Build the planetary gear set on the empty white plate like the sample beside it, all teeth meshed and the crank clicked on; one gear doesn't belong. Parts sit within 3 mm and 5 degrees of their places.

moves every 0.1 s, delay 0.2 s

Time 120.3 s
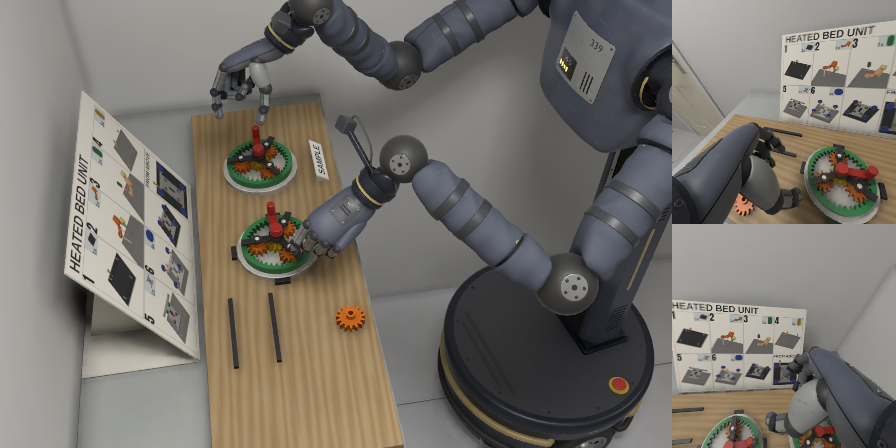C547 R455710507489589455403500523037t515510624i515582626m506544574r490540566l479539559e525725563 L487739462467589530568500573037t515489624i515417625m506456574r490460564l479461558e583732433

L512500485
L504501494
hold
L500500501
hold
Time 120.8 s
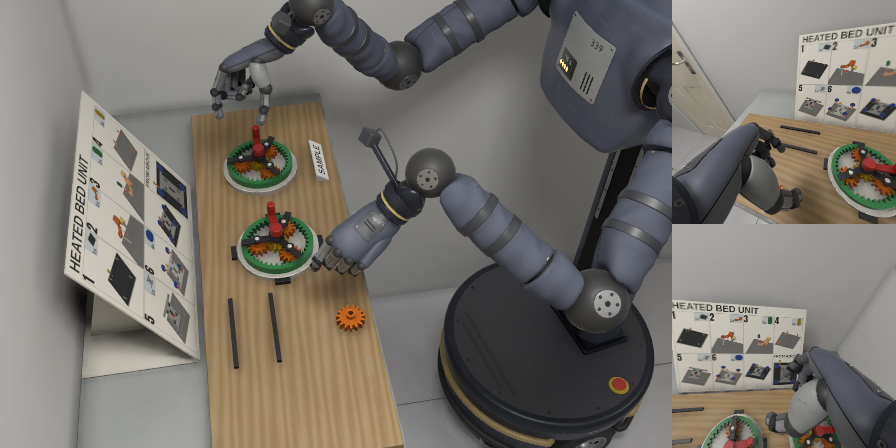C547 R455710507489589455403500523037t515510624i515582626m506544574r490540566l479539559e525725563 L494737453467590530568500573038t515490624i515417625m506456574r490460566l478461559e592731424

hold
hold
hold
hold
hold
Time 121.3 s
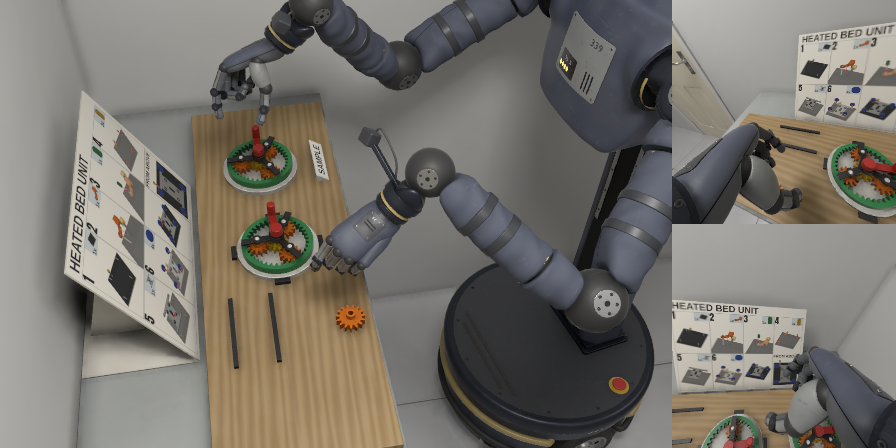C547 R455710507489589455403500523037t515510624i515582626m506544574r490540566l479539559e525725563 L494737453468590530568500573038t515490624i515417625m506456574r490460566l478461559e592731424

hold
hold
hold
hold
hold
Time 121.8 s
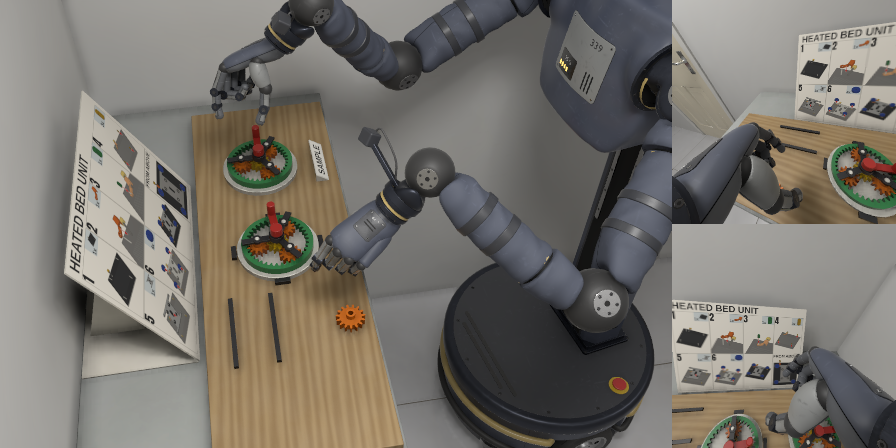C547 R455710507489589455403500523037t515510624i515582626m506544574r490540566l479539559e525725563 L494737453468590530568500573038t515490624i515417625m506456574r490460566l478461559e592731424

done
